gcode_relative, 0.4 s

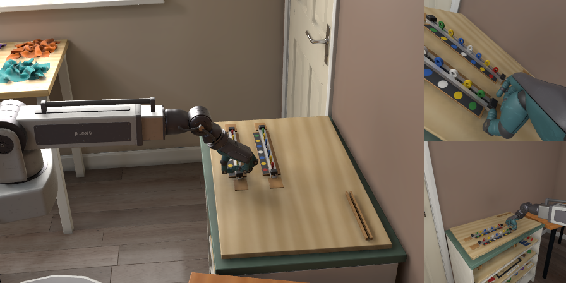R 677 -93 817, 1 2 -100, 97 -22 1, 13, tips 18 25 104, 17 71 106, 7 36 87, -9 31 78, -18 32 70. Base. Camera 204 -1514 1793, 23 84 -50, 96 -28 -3

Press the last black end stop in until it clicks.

G91 G1 X-18.1 Y3.4 Z5.1 A0.0 B0.0 C0.0 S13.5
